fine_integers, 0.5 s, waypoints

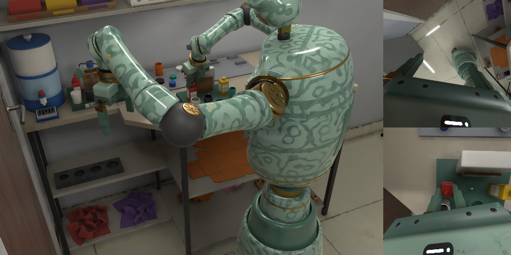R 474 -219 108, 29 -19 -94, -50 -86 2, 27. L 413 410 323, 0 0 -100, 0 -100 0, 110. Base. Camera -134 1150 889, 34 -76 -56, -92 -39 -3
47440,-21886,10766,28899,-7788,5059,2671,41307,41025,32326,31407,13,-20,11000,0,0,0

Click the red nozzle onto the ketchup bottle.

47392,-21975,10788,28855,-7708,4971,4171,41264,41016,32387,31413,15,-2,11000,-1,-2,-2
